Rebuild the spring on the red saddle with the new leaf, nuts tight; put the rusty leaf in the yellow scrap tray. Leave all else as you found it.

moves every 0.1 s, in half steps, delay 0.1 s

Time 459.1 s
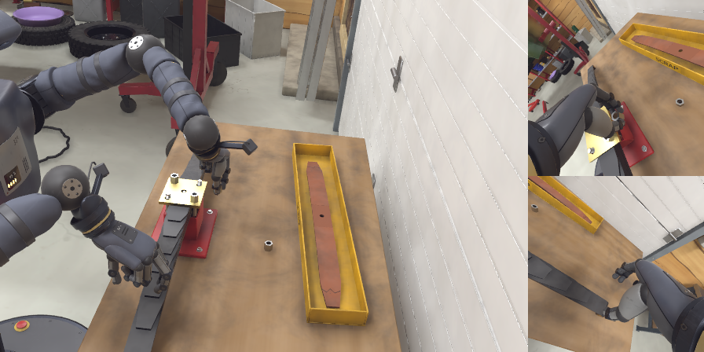C532 R458671425500600500600500490061t515509625i524585626m506585626r490540566l478539560e379647372 L484678522501600499503499400010t515467624i524444625m506440626r490457556l478458551e439614560

L448504565502406504500e495492534
L464508543500428504500e480466501
L479508524499454503500e474456480
L491504509500478500500e485474483
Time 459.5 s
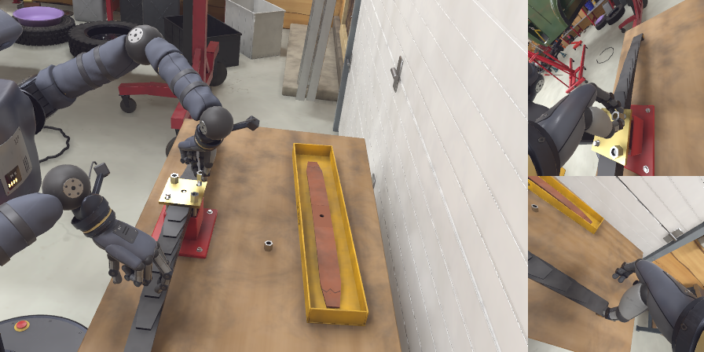C532 R458671425500600500599500490061t515509625i524585626m506585626r490540566l478539560e379647372 L475679533500600500554500416010t515467624i524444625m506440626r490457556l478458551e435608563

L497506504t500486495i499505498e496494493
Lt500488496i499503499m500509496
hold
hold
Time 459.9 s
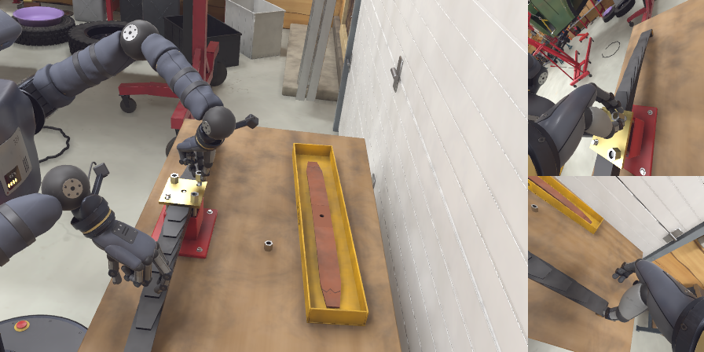C532 R458671425500600500599500490061t515509625i524585626m506585626r490540566l478539560e379647372 L475680533500600500556500417011t515467624i524443625m506440626r490457556l478458551e435607562

L499498498
hold
hold
hold
L500498500
